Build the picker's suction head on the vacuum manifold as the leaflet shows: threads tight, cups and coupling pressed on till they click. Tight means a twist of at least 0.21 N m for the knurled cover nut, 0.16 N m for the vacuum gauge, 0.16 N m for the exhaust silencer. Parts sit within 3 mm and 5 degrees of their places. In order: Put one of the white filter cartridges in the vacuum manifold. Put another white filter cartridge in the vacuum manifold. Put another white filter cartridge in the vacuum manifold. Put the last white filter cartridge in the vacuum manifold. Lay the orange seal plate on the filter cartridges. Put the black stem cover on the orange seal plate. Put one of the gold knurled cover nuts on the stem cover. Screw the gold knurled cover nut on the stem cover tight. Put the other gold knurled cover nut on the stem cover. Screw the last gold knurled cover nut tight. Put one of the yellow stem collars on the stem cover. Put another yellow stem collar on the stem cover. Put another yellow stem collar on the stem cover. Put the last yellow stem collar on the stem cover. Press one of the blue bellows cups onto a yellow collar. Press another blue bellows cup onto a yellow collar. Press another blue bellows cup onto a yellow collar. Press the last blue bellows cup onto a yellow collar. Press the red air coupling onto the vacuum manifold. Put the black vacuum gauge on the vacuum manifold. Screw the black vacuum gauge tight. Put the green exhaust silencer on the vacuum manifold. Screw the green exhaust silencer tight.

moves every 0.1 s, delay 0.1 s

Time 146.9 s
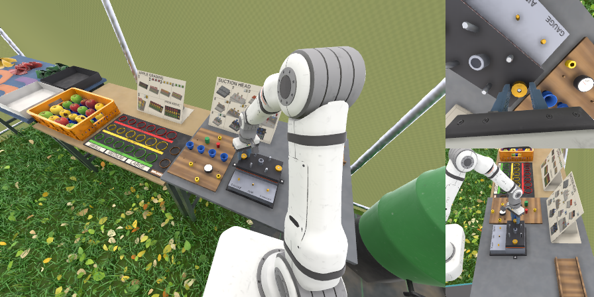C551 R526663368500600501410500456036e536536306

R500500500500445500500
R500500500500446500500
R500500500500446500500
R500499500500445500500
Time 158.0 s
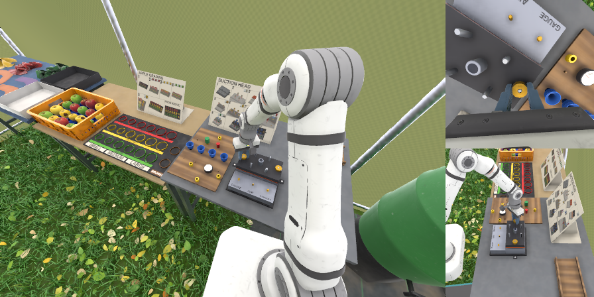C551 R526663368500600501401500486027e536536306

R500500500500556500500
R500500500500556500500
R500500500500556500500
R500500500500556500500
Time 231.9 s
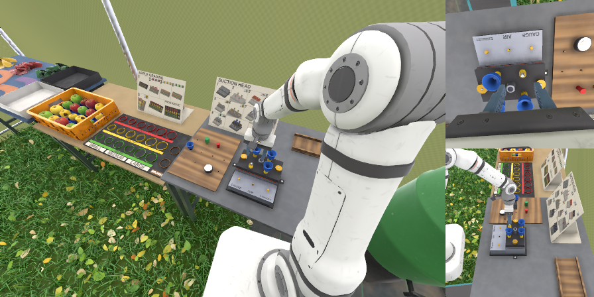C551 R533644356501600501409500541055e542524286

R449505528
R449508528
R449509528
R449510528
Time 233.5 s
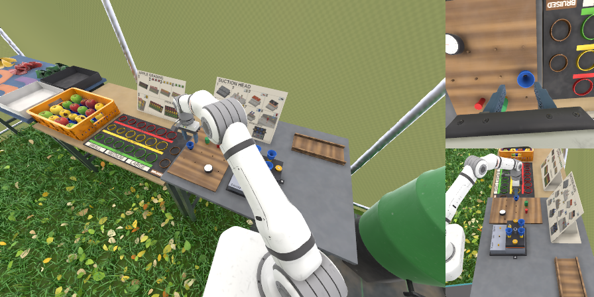C551 R457665399500600500409500541055e501569324

R495510503
hold
hold
hold
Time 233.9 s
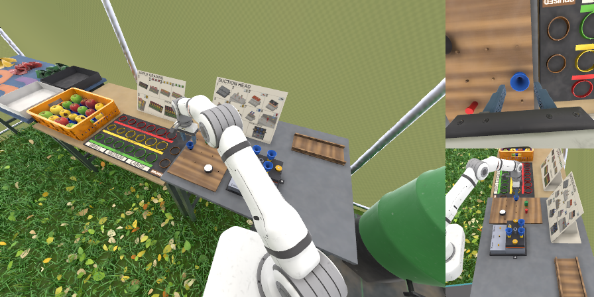C551 R454669400500600501409500541055e498575326

R499504499
R499509498
R499515498
R500517499
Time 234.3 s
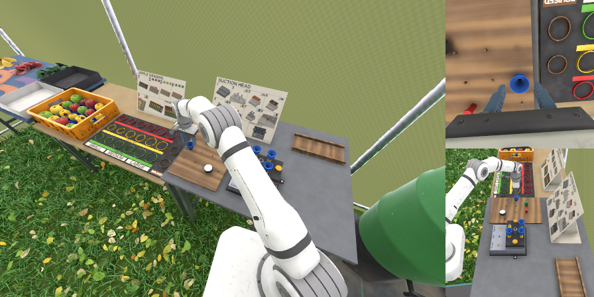C551 R454671400500600501409500541055e498575326

R500515500
R500510500
hold
hold
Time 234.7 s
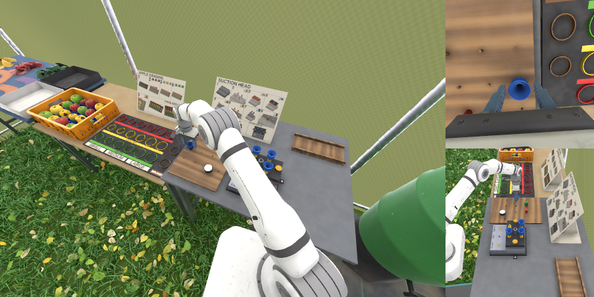C551 R454677400500600501409500541055e497578327

R500500500
R500500500500500500460
R500500500500500500460
R500500500500500500460
R500500500500500500460
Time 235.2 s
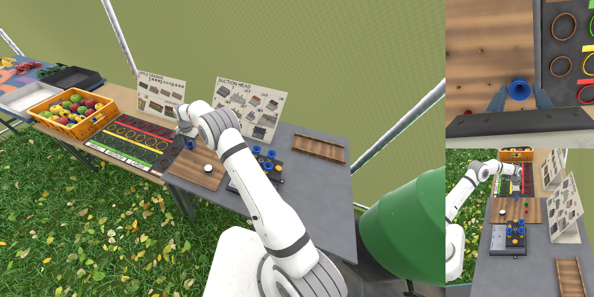C551 R454677400500600501409500541044e497579327

R500500500500500500460
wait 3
R500495500
R501490499
R507482496
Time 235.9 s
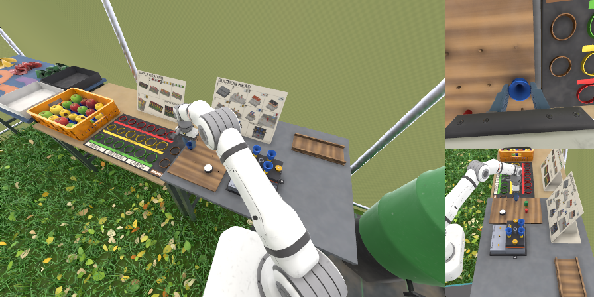C551 R454676400500600501409500541040e497578327

R515476492
R526472486
R535474480
R541476477
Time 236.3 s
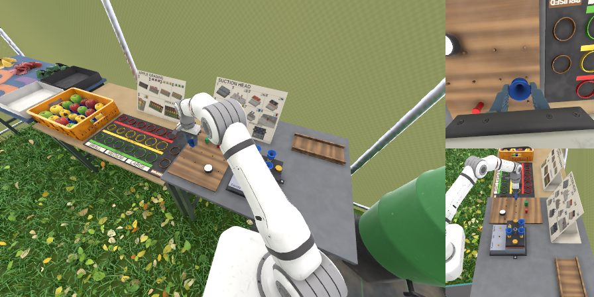C551 R460668396500600501409499541040e501568324

R543478476
R544480475
R545481475
R546482475
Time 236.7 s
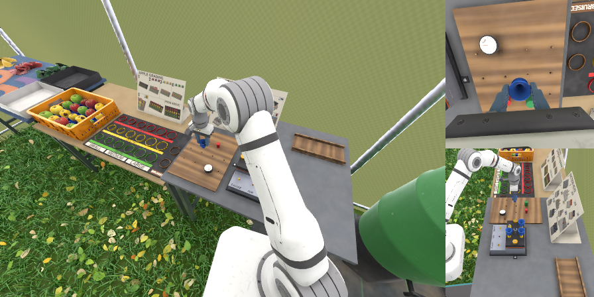C551 R477659386499600501409499541040e512551315

R546484474
R546485474
R546486475
R546487475
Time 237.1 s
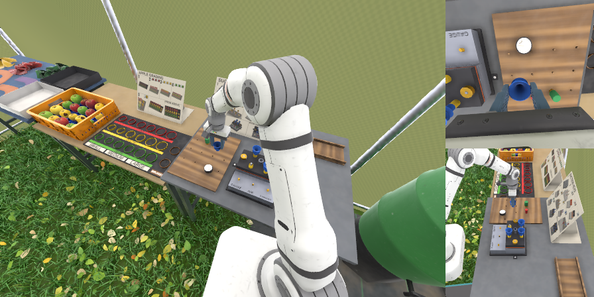C551 R496652376500600501409499541040e523538306

R546488474
R545490474
R544492475
R540495478
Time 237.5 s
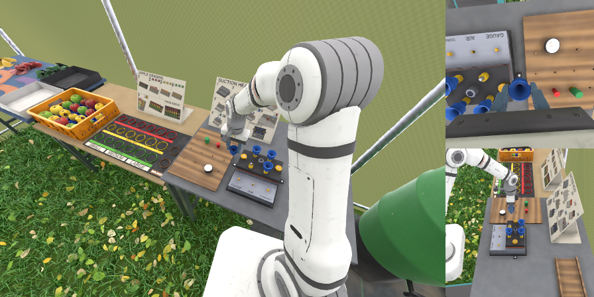C551 R515647365500600501409499541040e533529296

R536498480
R528502484
R521505489
R512507493
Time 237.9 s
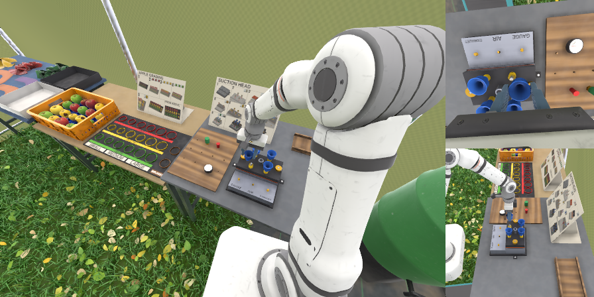C551 R530646357500600501409499541040e539525289

R506507497
R502504499
hold
hold
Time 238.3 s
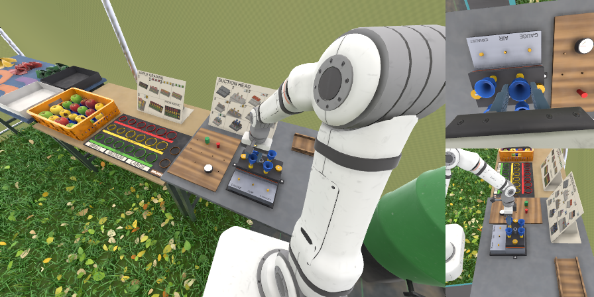C551 R533649355500600501409500541040e541525289

hold
R500501500
R500502500
R500504500
R500504500
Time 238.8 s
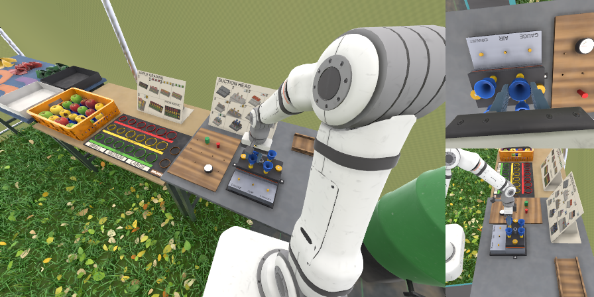C551 R533650355500600501409500541040e541525289

R500505500
R500505500
R500505500
R500504500
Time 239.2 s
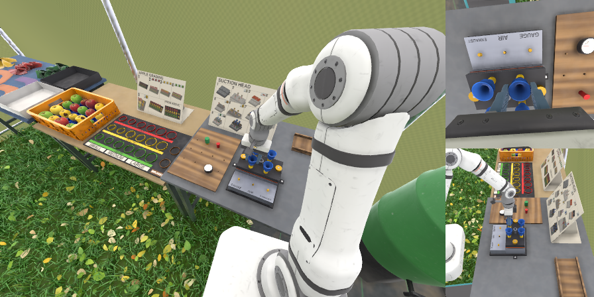C551 R533652355500600501409500541040e540526291

R500505499
R500505499
R500505500
R500505500
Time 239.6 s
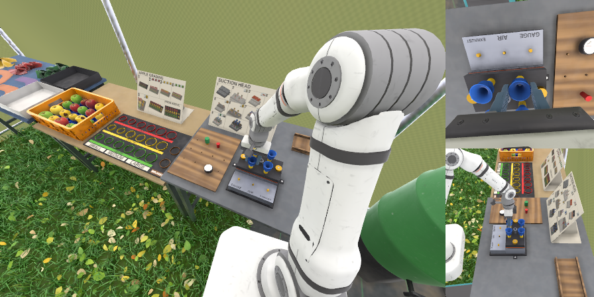C551 R533654355500600501409500541040e540527292

hold
hold
R500502500
R500499500
hold
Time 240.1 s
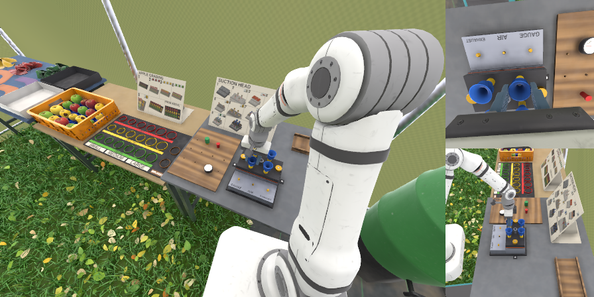C551 R533654355500600501409500541040e540527292

hold
R500499500500500500514
R500499500500500500510
hold
hold
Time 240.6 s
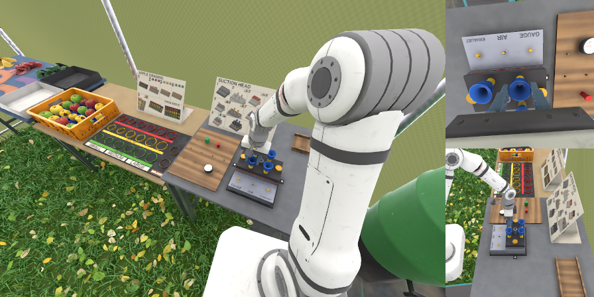C551 R533654355500600501409500541046e540527292

hold
hold
R500495499
R500490500
R498483502
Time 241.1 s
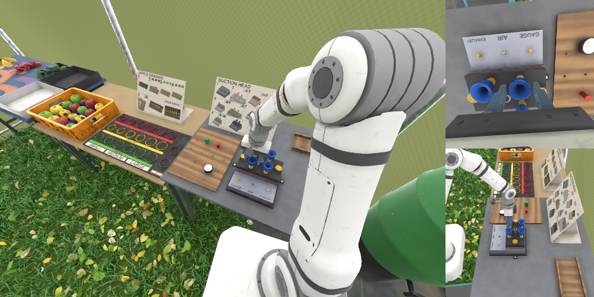C551 R533652355500600501409500541050e540527291

R495480505
R486484514
R477492524500500500485
R469502532
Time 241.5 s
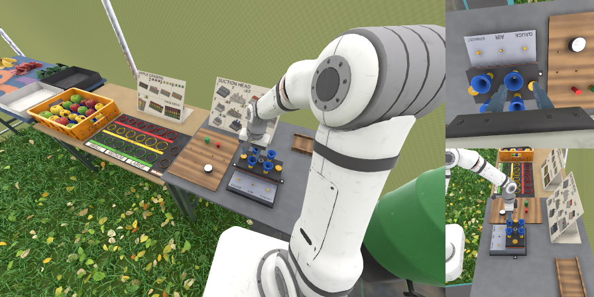C551 R530645359500600501409500541050e540525289

R466508536
R464512537
R464514537
R465517536
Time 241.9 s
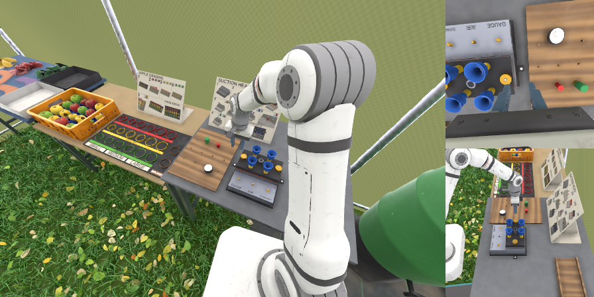C551 R516649373500600500409500541035e533532300

R466519535
R466521535
R468523533
R472523528
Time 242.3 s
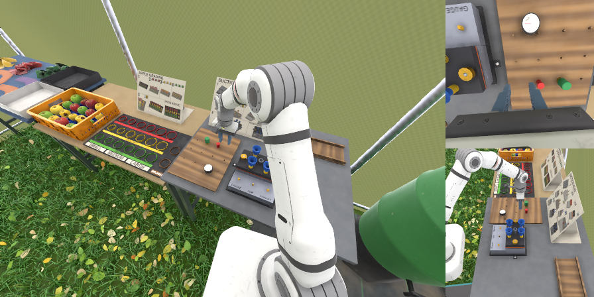C551 R501657388500600500409500541035e525544314

R477522523
R483520517
R489518512
R495514507
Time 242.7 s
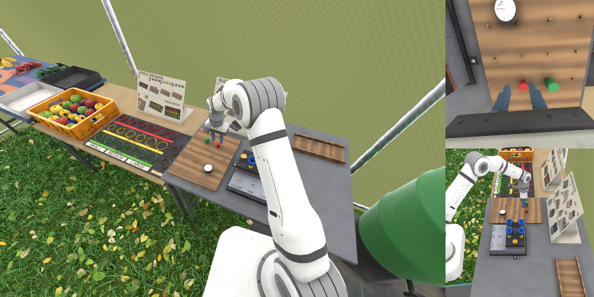C551 R493666397500600500409500541035e519556323

R498509503
R499504501
hold
hold
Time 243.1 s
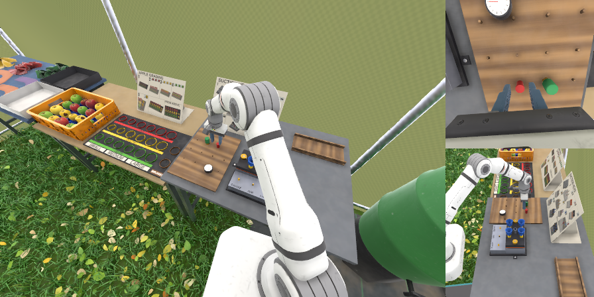C551 R492669398500600501409500541035e518559325

hold
R501502501
R502505504
R504510508
R506513511
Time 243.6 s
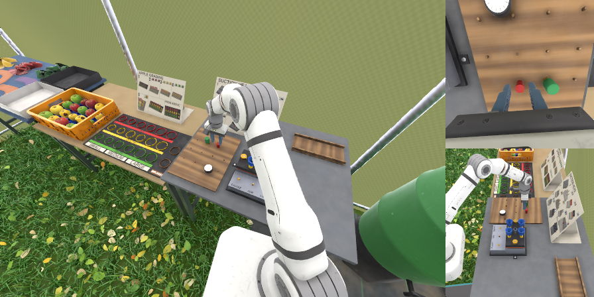C551 R492671400500600501409500541035e518560326

R505515508
R502515504
R500511500
R500507500
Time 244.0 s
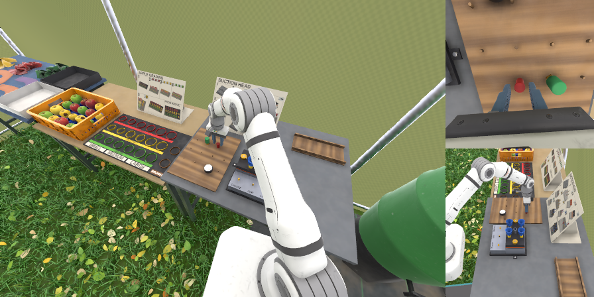C551 R494677402500600501409500541035e518565329

R500503500
hold
hold
R500499499500500500465
hold
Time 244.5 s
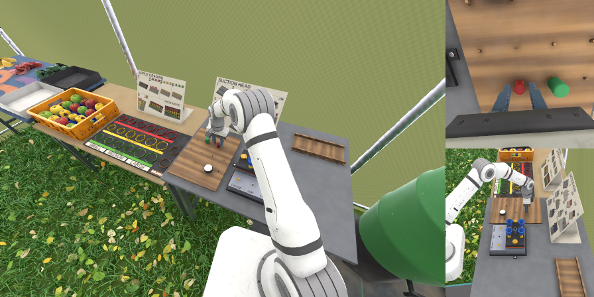C551 R494678402500600501409500541035e518566330

R500500500
hold
R500500500
hold
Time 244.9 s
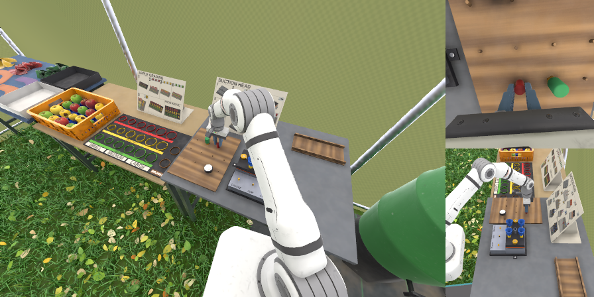C551 R494678402500600501409500541020e518566330

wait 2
R500495500
R500490499
R501481493
R503475484
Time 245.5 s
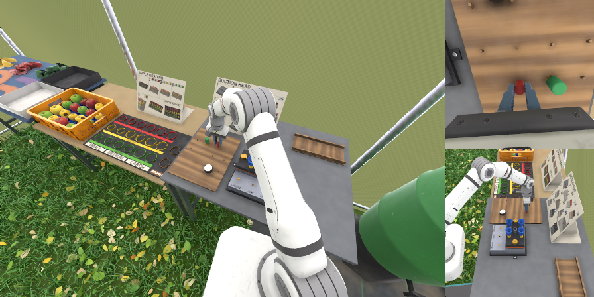C551 R494675402500600501409500541020e518565329

R507472471
R511474460
R515477454
R518479452
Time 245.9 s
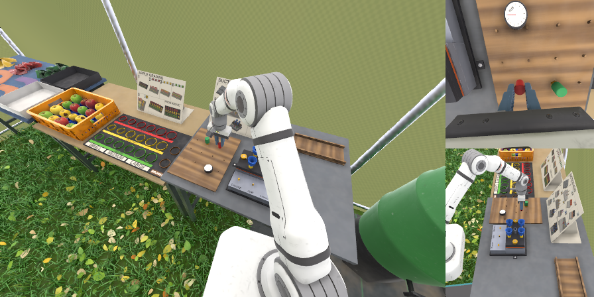C551 R497665389500600501409499541020e520552320

R522482452
R524485452
R527488453
R529490454
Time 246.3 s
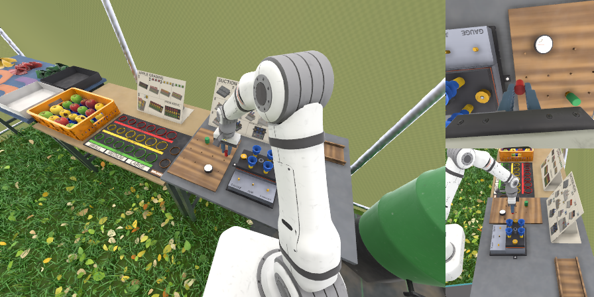C551 R506658369500600501409499541020e526537306

R532492455
R534495457
R536499459
R536503462
